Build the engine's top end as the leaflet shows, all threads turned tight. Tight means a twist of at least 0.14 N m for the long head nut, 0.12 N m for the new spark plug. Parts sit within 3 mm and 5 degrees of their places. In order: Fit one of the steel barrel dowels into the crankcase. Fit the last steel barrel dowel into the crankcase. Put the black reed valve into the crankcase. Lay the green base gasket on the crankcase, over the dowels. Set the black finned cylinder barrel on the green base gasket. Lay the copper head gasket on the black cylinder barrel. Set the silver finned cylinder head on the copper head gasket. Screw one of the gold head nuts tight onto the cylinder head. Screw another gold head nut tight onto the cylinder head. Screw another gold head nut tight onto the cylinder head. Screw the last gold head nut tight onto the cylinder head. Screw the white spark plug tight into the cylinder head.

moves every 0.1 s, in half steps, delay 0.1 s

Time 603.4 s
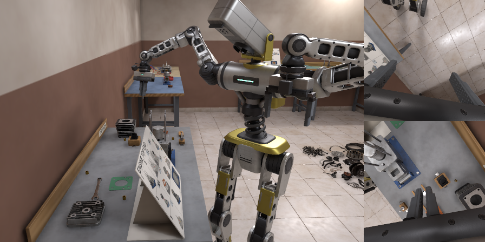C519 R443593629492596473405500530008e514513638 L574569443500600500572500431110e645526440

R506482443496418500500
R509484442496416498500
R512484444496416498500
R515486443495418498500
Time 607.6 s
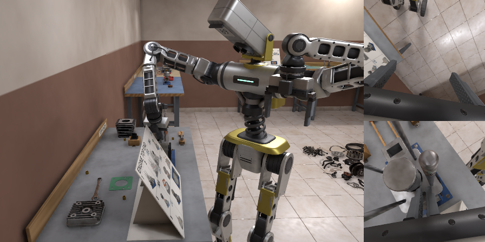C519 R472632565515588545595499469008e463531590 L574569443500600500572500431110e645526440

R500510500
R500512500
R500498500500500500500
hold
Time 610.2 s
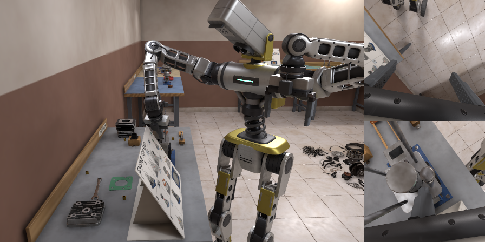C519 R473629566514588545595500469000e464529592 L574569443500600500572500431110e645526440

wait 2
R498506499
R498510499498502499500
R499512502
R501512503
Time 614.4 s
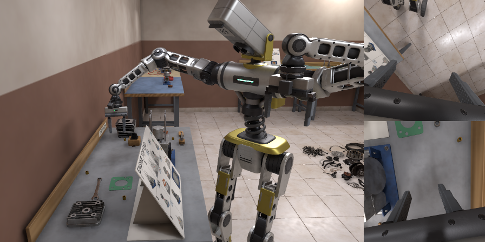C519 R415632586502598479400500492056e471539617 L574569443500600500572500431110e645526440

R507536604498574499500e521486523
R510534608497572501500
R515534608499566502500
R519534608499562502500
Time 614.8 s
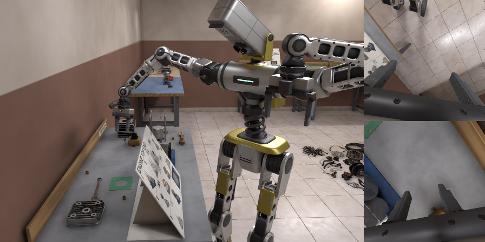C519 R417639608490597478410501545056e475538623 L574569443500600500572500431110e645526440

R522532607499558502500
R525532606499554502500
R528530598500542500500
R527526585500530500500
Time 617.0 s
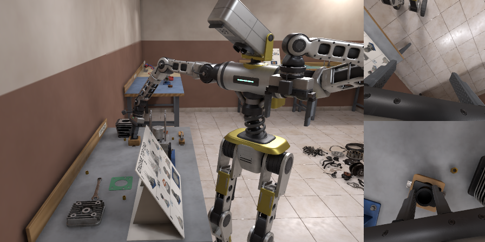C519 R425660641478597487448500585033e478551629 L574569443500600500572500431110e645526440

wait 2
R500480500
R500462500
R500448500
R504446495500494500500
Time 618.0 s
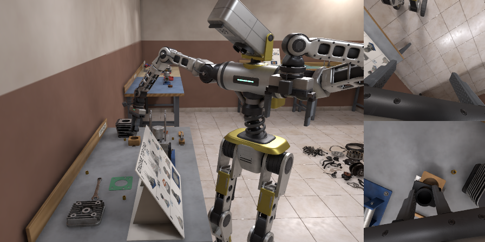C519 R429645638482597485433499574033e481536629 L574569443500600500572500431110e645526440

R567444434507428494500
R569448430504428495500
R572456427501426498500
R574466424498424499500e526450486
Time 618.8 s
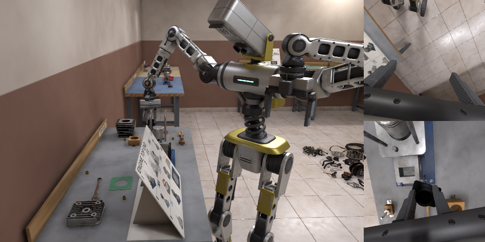C519 R458627608504598480403499475033e491511623 L574569443500600500572500431110e645526440

R547508460495464498500
R524516480496484498500
R508514493
hold
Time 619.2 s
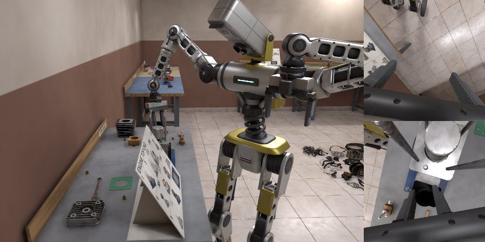C519 R468629599512597478414499448033e492511623 L574569443500600500572500431110e645526440

hold
hold
R499500502500500496500
R499500502500500487500
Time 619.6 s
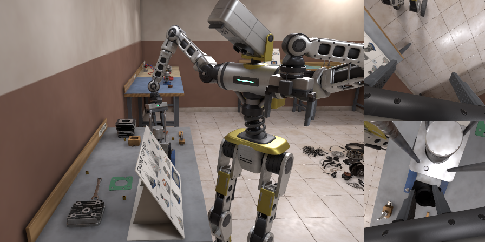C519 R468629599513597478414500448033e491512624 L574569443500600500572500431110e645526440

R497502501501502483500
R496504500501502483500
R497504501500500489500
R500506500
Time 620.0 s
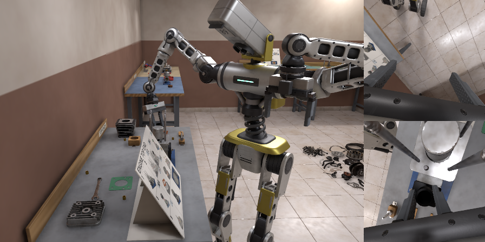C519 R468630599524595478415510449033e488514624 L574569443500600500572500431110e645526440

R498506499
R496504500500500500500
R496500500
R496500500
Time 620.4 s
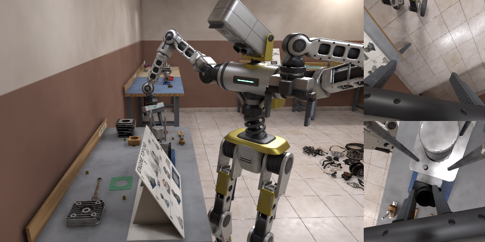C519 R467631599525594478415511449033e487516624 L574569443500600500572500431110e645526440

R496500500
R496502500
R498504499500500504500
R500506500500500509500
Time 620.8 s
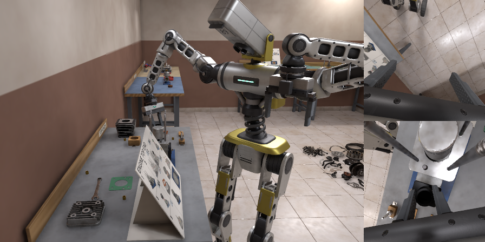C519 R467631599525594478415511449033e487517624 L574569443500600500572500431110e645526440

R502506501500500513500
R502506501499500513500
R502508501499500513500
R502510501500500511500
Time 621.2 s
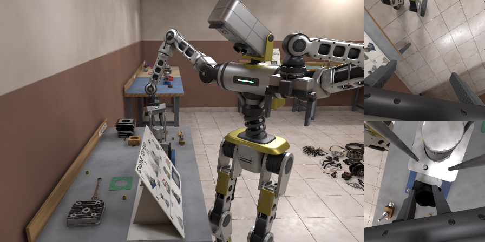C519 R468633599518596478414504449033e488516624 L574569443500600500572500431110e645526440

R502510501500500509500
R503510499
R500510500
R500512500
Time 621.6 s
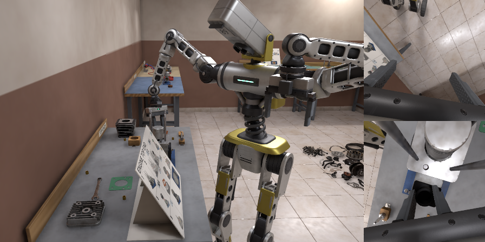C519 R468635599513597478414500449033e488516624 L574569443500600500572500431110e645526440

R500512500
R500510500
R500510500
R500512500
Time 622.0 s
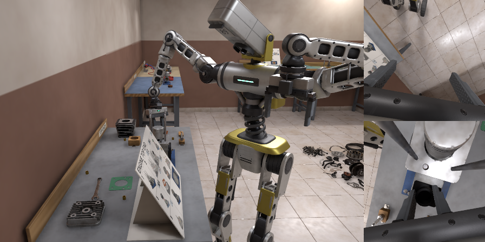C519 R468637599513597478414500449033e487518625 L574569443500600500572500431110e645526440

R500516500
R500518500
R500518500
R500518500
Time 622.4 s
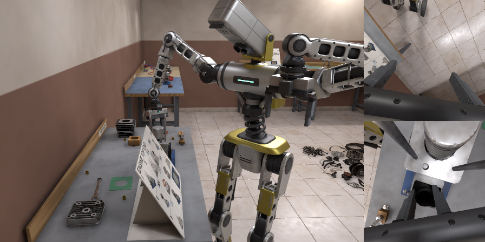C519 R468639599513597478414500449033e486519625 L574569443500600500572500431110e645526440

R500518500
R500524500
R497502501
R500502500
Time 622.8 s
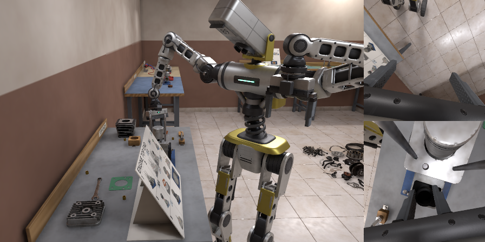C519 R468639599513597478414500449033e486520625 L574569443500600500572500431110e645526440

hold
hold
hold
hold
R500500500
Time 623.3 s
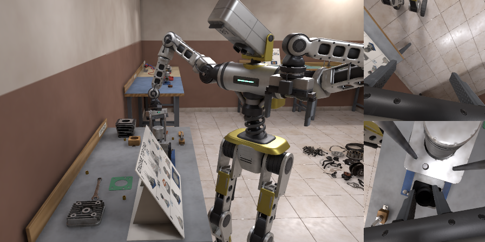C519 R468639599513597478414500449033e486519625 L574569443500600500572500431110e645526440

hold
hold
hold
R500500500500500500513
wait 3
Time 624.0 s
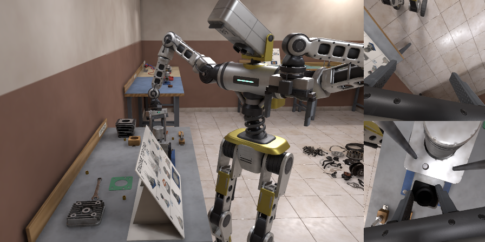C519 R468639599513597478414500449046e486519625 L574569443500600500572500431110e645526440

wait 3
Re510508516
Re517514525
Re520516529
Re520518529
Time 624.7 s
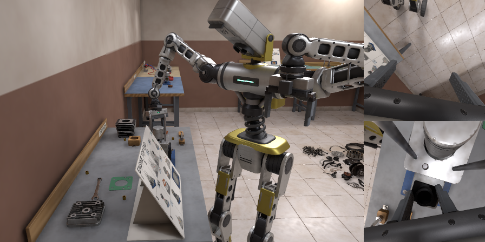C519 R468639599513597478414500449046e488521628 L574569443500600500572500431110e645526440

Re522520530
Re523522528
Re523522528
Re523524528
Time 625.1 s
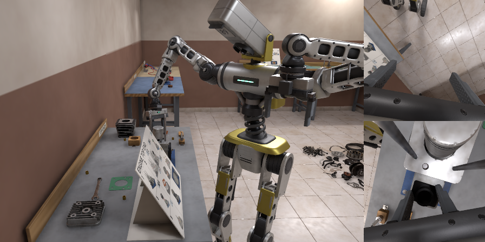C519 R468639599513597478414500449046e492525634 L574569443500600500572500431110e645526440

Re523526526
Re525530527
Re524530524
Re522530523
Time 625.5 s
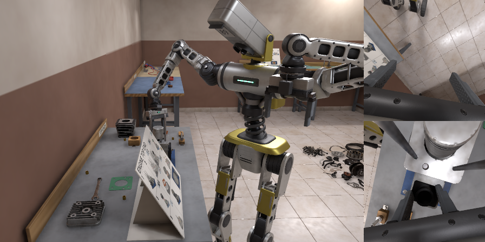C519 R468639599513597478414500449046e498530640 L574569443500600500572500431110e645526440

Re523532522
Re525536522
Re526538521
Re525540518
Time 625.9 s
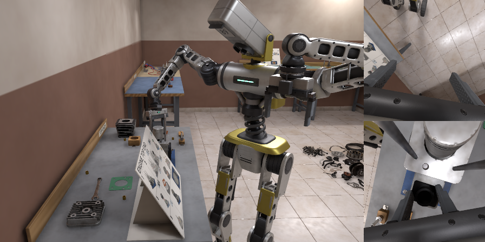C519 R468639599513597478414500449046e503537645 L574569443500600500572500431110e645526440

Re528540520
Re527546517
Re525544513
Re520538509
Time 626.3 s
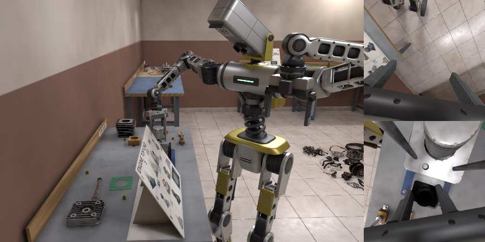C519 R468639599513597478414500449046e509546648 L574569443500600500572500431110e645526440

hold
hold
R496470498
R487444494502502501500
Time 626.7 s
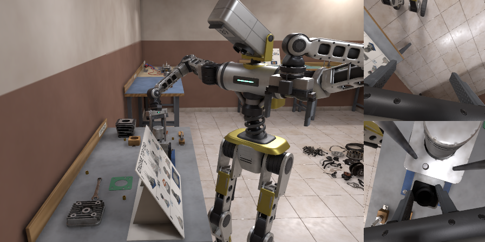C519 R468638599513597478414500449046e511550650 L574569443500600500572500431110e645526440

R455450482505506502500
R420474468507510503500e438512481
R403494456507512503500e413520465
R404502450507510503540e406516455
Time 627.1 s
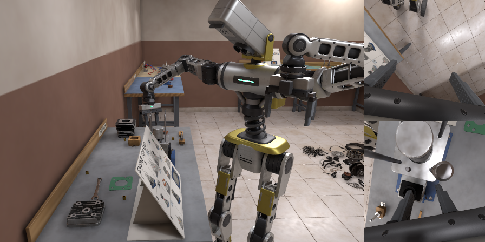C519 R457630595510598481411500453046e506550648 L574569443500600500572500431110e645526440

R410510442509510504540e409516450
R415514435508510506540
R424524430506510505524
R432528423507512503500
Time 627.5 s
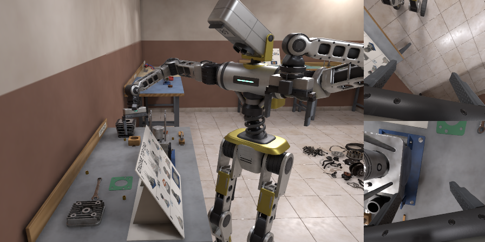C519 R438632582507599486408500460110e487554637 L574569443500600500572500431110e645526440

R441534416507512503500
R452538412507512503500
R465542412507514503500
R475544410507514503500
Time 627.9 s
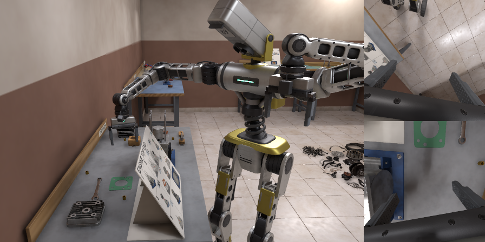C519 R426640564504600491405501469110e471557620 L574569443500600500572500431110e645526440

R487548408507514503500
R498550409507516503500e468520411
R506550408505516502500
R513548409505516502500
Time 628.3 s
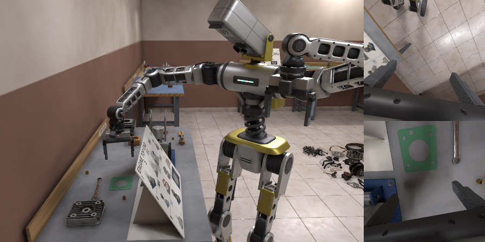C519 R424650544502600496402501480110e462562601 L574569443500600500572500431110e645526440

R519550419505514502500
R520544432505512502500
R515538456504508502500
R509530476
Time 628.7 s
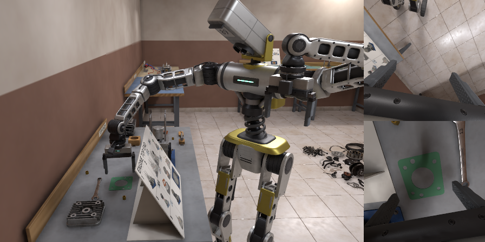C519 R428660528500600500401500489110e460568583 L574569443500600500572500431110e645526440

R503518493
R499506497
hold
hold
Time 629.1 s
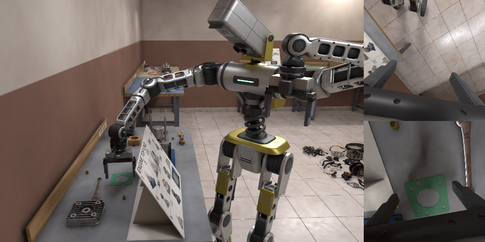C519 R428663526500600500400500490110e460571579 L574569443500600500572500431110e645526440

hold
R496484524503498499500
R490470546504498500500
R491480558500502500500
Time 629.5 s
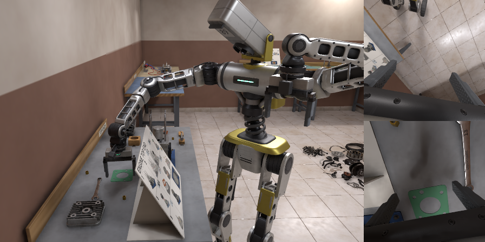C519 R428661530500600502401500489110e460570580 L574569443500600500572500431110e645526440

R497502551496504500500
R500518535
R501522516
R500516504
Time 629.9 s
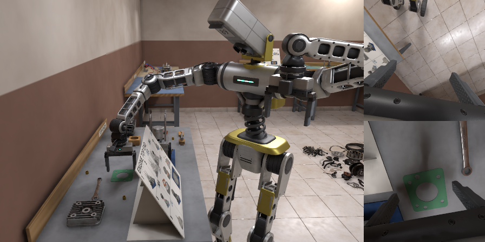C519 R427662538500600500400500491110e461568590 L574569443500600500572500431110e645526440

hold
R500502500
hold
R498498504
R496490518
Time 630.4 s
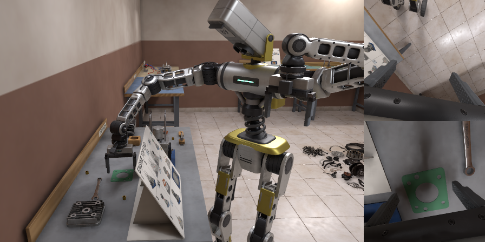C519 R427663539500600500400500491110e461569589 L574569443500600500572500431110e645526440

R496484533498500499500
R498496530498502499500
R500512515500502500500
R500514504
